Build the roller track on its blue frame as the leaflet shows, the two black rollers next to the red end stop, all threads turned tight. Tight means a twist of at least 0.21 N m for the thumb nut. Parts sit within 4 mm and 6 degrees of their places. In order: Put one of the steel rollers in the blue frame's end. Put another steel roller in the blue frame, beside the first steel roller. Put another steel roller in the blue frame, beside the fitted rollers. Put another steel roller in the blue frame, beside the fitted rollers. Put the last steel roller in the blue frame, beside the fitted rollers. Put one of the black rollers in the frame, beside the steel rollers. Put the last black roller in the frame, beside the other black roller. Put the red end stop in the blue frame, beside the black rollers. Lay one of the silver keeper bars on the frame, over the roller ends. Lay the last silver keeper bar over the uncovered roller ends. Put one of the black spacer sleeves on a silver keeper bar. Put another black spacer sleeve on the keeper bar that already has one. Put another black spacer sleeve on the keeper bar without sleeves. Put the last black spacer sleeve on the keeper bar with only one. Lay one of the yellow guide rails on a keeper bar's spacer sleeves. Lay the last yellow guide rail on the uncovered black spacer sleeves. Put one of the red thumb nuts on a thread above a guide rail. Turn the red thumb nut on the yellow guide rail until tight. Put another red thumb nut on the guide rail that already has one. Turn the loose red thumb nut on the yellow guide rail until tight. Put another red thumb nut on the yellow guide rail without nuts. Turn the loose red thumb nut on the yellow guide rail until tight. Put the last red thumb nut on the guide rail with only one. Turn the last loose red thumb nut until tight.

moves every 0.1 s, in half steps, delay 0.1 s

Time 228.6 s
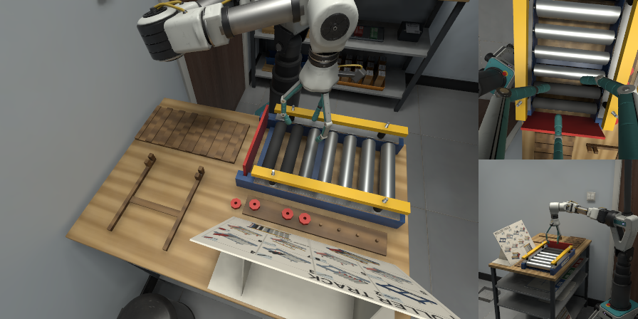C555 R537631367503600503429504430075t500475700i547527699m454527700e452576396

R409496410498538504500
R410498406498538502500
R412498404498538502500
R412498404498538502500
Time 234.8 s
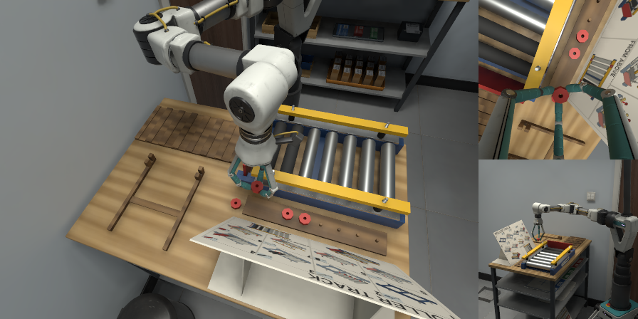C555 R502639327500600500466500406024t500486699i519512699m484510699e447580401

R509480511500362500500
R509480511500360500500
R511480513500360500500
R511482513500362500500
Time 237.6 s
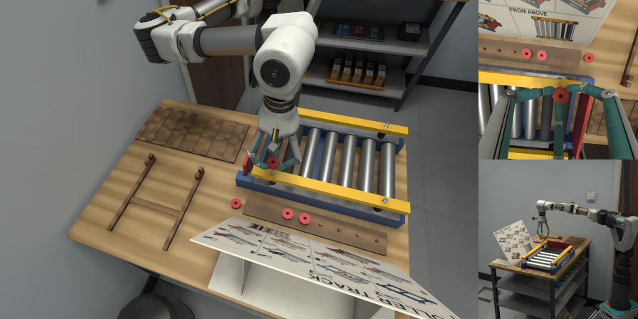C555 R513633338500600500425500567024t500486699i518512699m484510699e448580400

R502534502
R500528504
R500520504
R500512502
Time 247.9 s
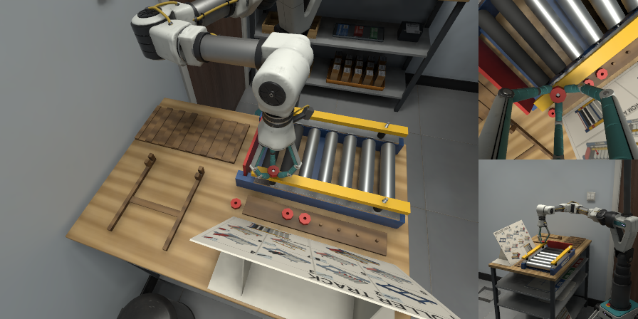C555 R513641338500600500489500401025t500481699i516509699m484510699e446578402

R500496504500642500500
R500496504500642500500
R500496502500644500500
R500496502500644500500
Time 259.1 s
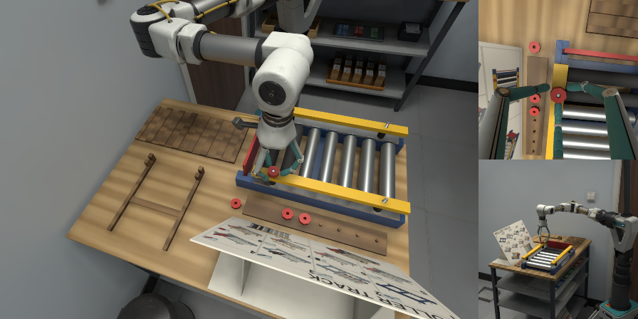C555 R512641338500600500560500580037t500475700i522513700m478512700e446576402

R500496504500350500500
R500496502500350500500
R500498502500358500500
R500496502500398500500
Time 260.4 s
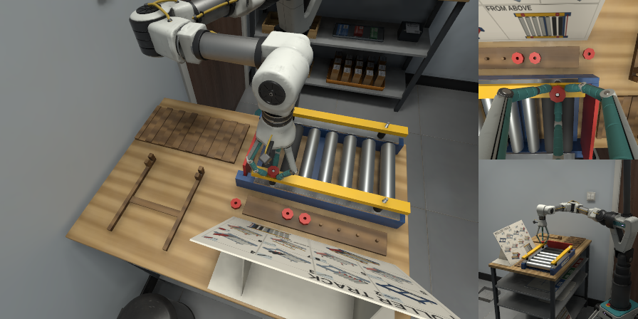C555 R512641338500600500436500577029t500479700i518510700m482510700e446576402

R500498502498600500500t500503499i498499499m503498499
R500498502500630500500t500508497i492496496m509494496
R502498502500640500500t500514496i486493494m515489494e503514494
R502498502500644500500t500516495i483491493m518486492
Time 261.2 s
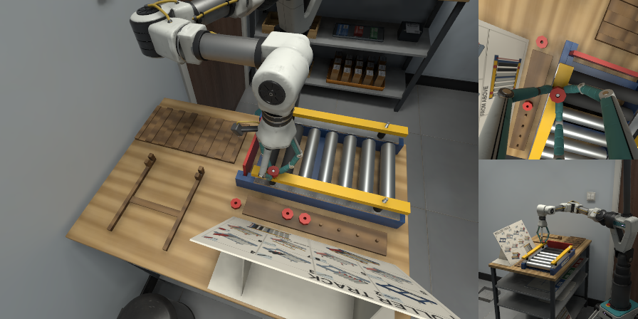C555 R513641338500600500560500580025t500481699i515509699m484511699e446577402

R500496502500644500500
R500496502500644500500
R498496502500644500500
R498496502500644500500
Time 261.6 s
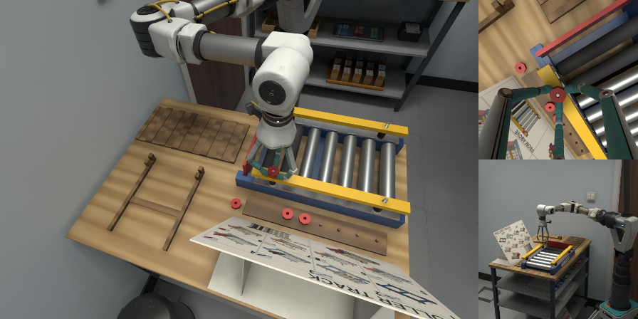C555 R513642338500600500600500507025t500481699i515510699m484511699e446576402

R498496502500644500500
R498496502500644500500
R498496504500644500500m515484493
R498496504500644500500
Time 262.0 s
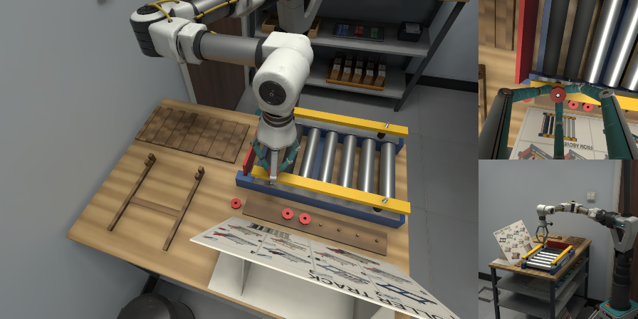C555 R513642338500600500571500429025t500481699i515510699m484511699e446576402

R498496504500644500500
R498496504500644500500
R498496504500644500500
R498496504500644500500t500514496m515483493
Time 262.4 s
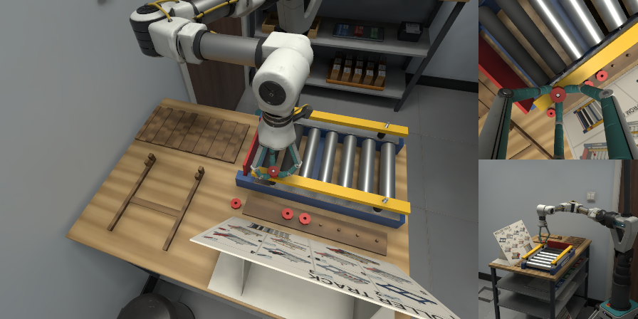C555 R513642338500600500493500400025t500481699i516509699m484511699e446576402

R498496504500644500500
R497496506500644500500
R499496506500644500500
R499496506500644500500
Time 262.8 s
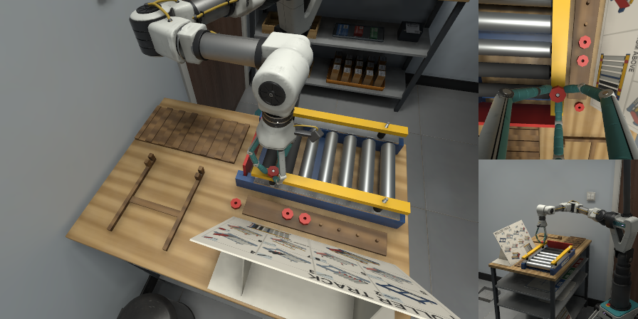C555 R513642338500600500420500440025t500480699i515509699m484510699e446576402

R499496506500636500500
R499496506500596500500
R502496504500550500500
R502496504
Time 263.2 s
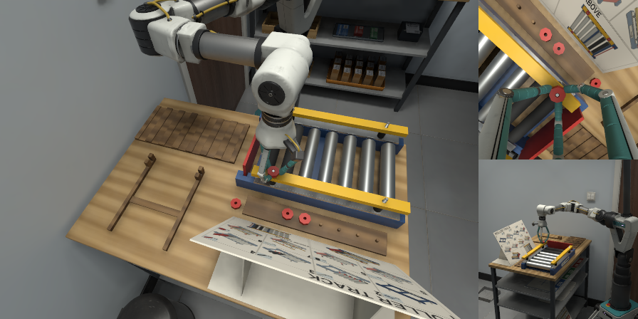C555 R512642338500600500401500513025t500480699i515509699m484510699e446575402

hold
hold
Rt500511497i488494496m512488495
R502496504500496500500t500504499i496498499m504496499
R502496504500484500500t500499500i501500500m499500500
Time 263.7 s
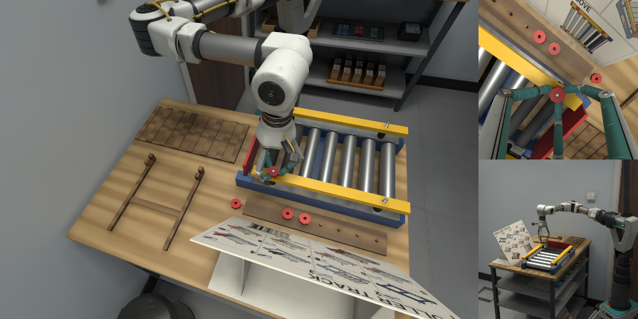C555 R512642338500600500402500520025t500480699i515509699m483510699e446575402

R502496504500464500500t500499500i501500500m499500500
R502498504500428500500t500498500i501500500m498501500
R500498504500392500500t500498500i501500500m498501500
R500498504500368500500t500496500i503501500m497502500
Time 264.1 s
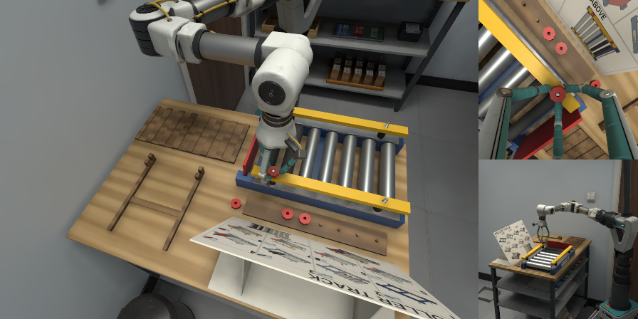C555 R512642338500600500400500493030t500477700i517512700m481511700e446576402

R500496504500360500500i503500499
R502496502500358500500t500499500m498501500
R502496502500358500500i502501500
R502496502500358500500
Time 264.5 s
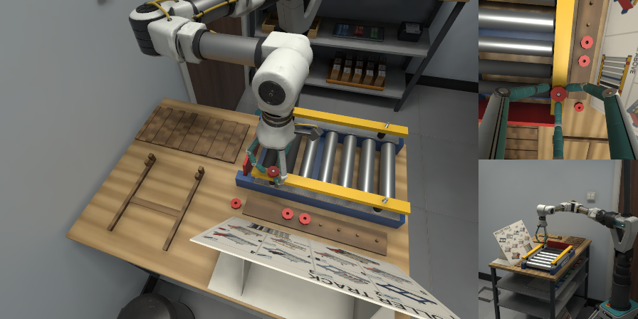C555 R513642338500600500437500422036t500474700i521512699m479512700e446575402

R500496502500358500500
R500496502500356500500
R500496502500356500500
R500496504500356500500
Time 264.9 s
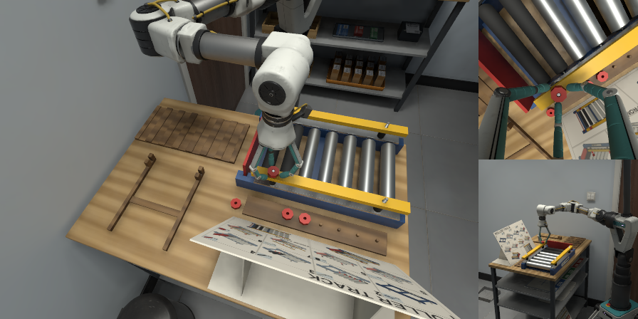C555 R513642338500600500517500401037t500475700i521512699m478512700e446576402

R500496504500358500500i501500500e500508498
R500496504500358500500
R502496502500356500500
R502498502500356500500
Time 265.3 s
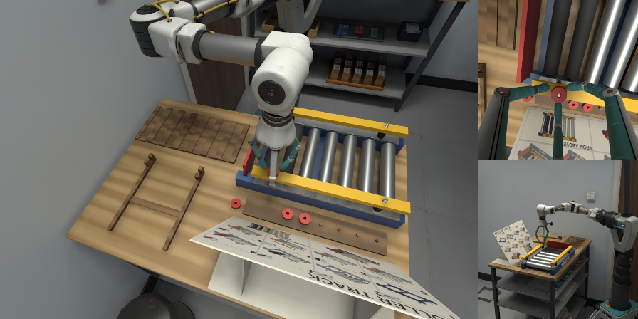C555 R512641338500600500585500448037t500475700i522512699m478512700e446576402

R502498502500356500500
R500498504500358500500
R500496504500358500500
R500496504500358500500
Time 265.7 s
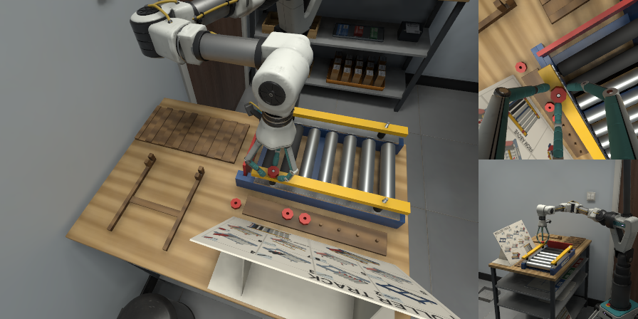C555 R512642338500600500595500530037t500475700i522512699m478512700e446577402

R502496502498356500500
R502498502498356500500
R502496502498356500500
R500496504500358500500
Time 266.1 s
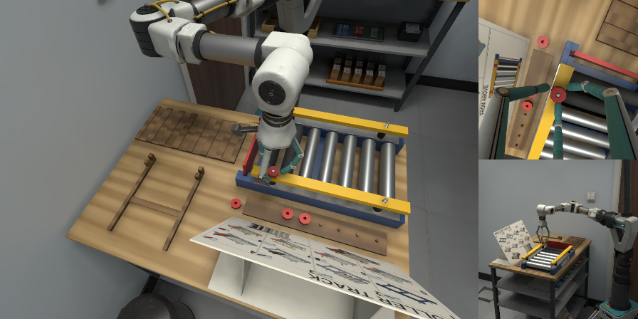C555 R513641338500600500540500591037t500475700i522512699m478512700e446576402

R500496504500358500500
R500498504500358500500
R500496502500364500500
R500496502500404500500
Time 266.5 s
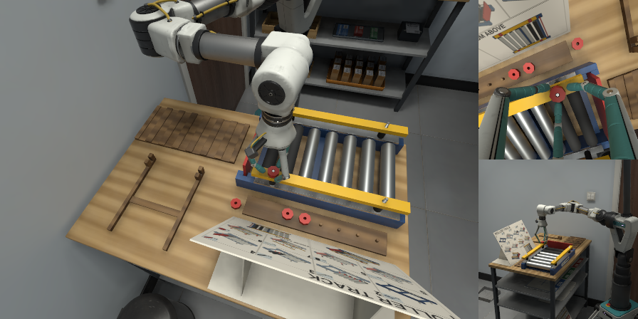C555 R512641338500600500458500591037t500475700i522512699m478512700e446576402

R500496502500448500500
hold
hold
hold
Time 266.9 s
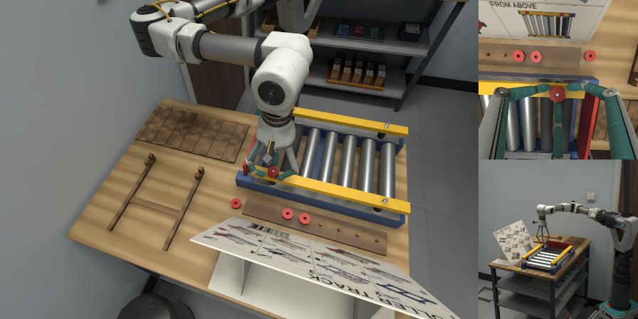C555 R512641338500600500431500573037t500475700i522512699m478512700e446576402

R502498502498502500500t500503500i498499500m503498500
R502498502498504500500t500505500i496498500m505497500
R502496504500510500500t500505500m505497500
R500496504500522500500t500505500i496498500m505497500
R500496502500560500500t500501500i496498501m501500500
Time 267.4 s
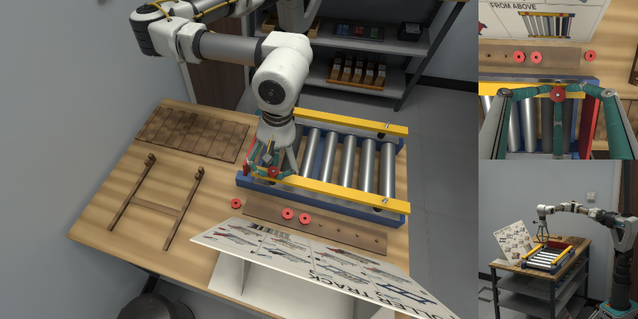C555 R513641338500600500433500574029t500479700i519511699m482510700e446576402

R500498502500602500500i496498500
R500498502500634500500t500509497i492496497m511492496
R500498502500646500500t500517494i484491493m521485491
R500496502500648500500t500520493i480489491m524482489
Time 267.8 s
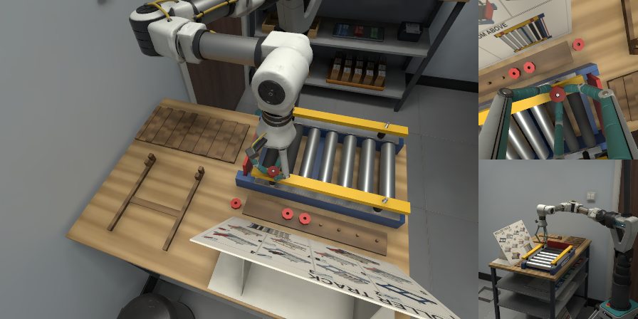C555 R512641338500600500476500597027t500480700i516509700m483512700e446576402

R500496502500648500500t500517495i483490493m520483491
R500496504500648500500t500515496i485491494m518483492
R500496504500650500500t500517495i483489493m521482491
R500496502500650502500t500519494i480487491m524480489
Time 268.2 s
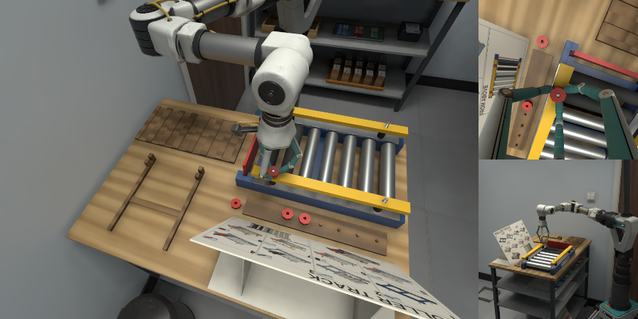C555 R513642338500600500559500580025t500481699i515510699m484511700e446576402

R500496502500650500500t500521493i478486490m526479487
R500496502500648500500m526478487
R498496502500648500500i477486490m525478488e500508498
R498496502500648500500m524478488
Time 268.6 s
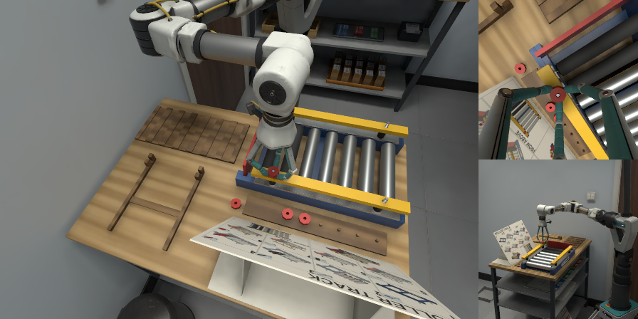C555 R513642338500600500600500505024t500481699i515509699m485511700e446575402

R498496504500650500500
R498496504500650500500
R498496504500650500500
R498496504500648500500m523477488
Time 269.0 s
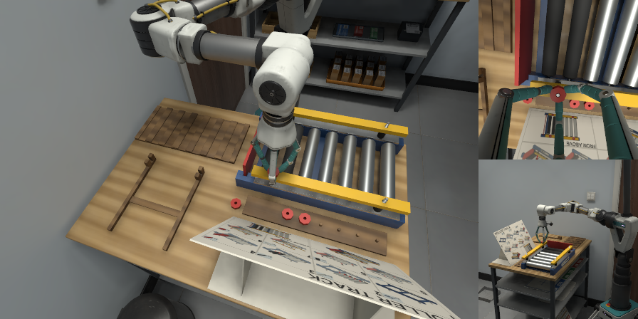C555 R513642338500600500567500426024t500481699i515509699m485511700e446576402

R498496504500644500500
R498496504502624500500
R497496506502602500500i476488490m522475488
R499496506500586500500
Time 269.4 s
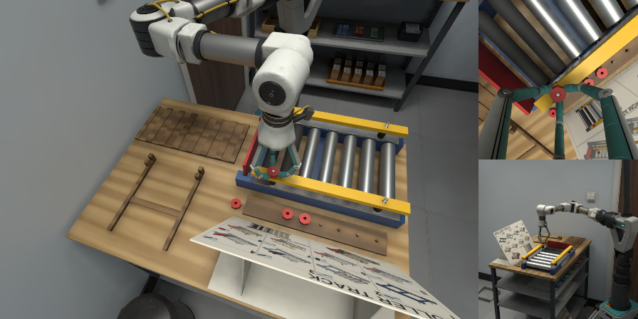C555 R513642338500600500489500401024t500481699i517508699m486512699e446576402

R499496506500578500500
R499496506500576500500
R500496504500576500500i475490490m520473488
R502496504500576500500
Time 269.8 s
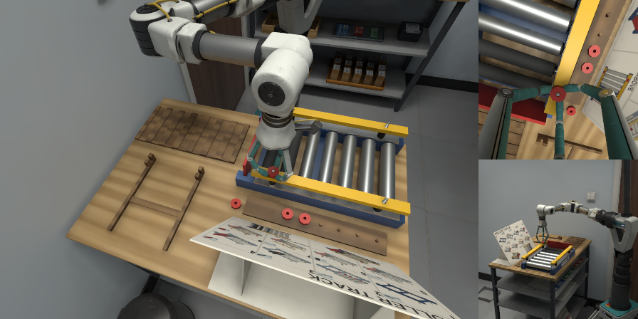C555 R512642338500600500444500417024t500481699i517508699m486512699e446576402

R502496504500574500500
R502496504500560500500i474492490m519472488
R502496504500544500500
R500496502500488500500i471493489m521478488
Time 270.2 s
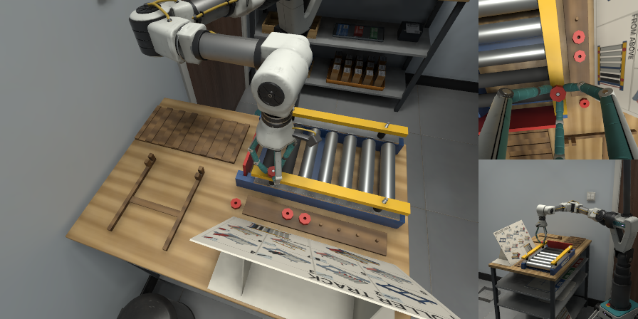C555 R512642338500600501415501447024t500481699i518507699m485507699e446576402

Ri470492489m522483489
hold
Rm523486490
Ri471489488m524487489
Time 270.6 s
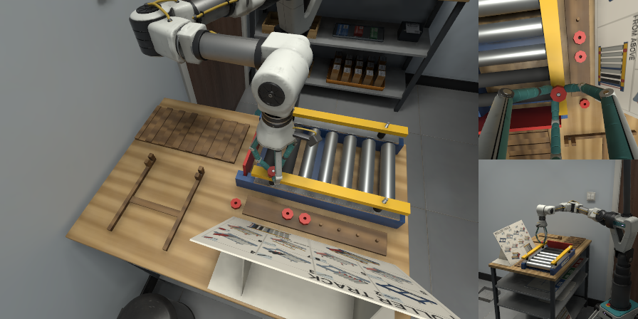C555 R513642338500600501418501443024t500482699i517509699m483503699e446576402

Rt500513496i481493493m516491494
Rt500503499i495498499m504498499
Rt500499500i501500500m499500500
Rt500499500i501501500m499500500
Rt500499500i501502500m498500500
Rt500498500i501502500m498501500
Rt500494500i505504500m493506500
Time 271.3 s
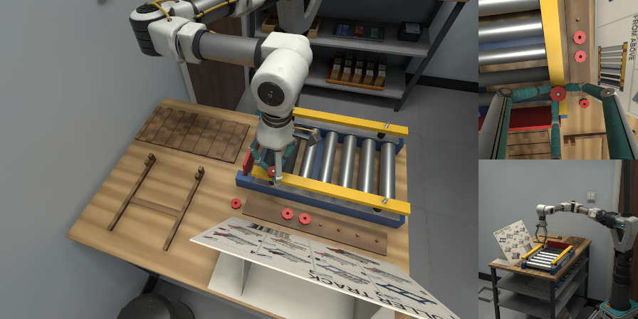C555 R512642338500600501418501443029t500479699i520510699m481504700e446576402

Rt500493500i504503500m495507500
Rt500497500m497507500
Rm500504500
R502492502
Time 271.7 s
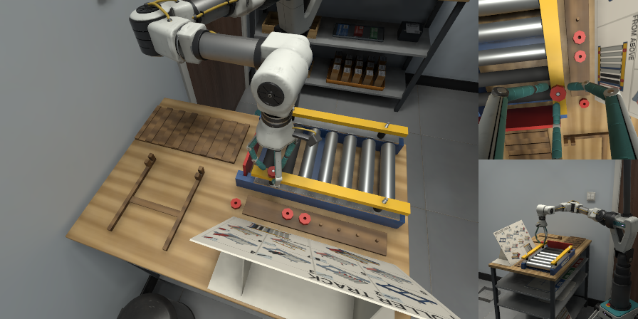C555 R512642338500600501418501443042t500472699i524513699m476511700e446576402

R502474502498502500500
R501454492498508500500m500501500
R501446462498518500500
R508458430500526500500
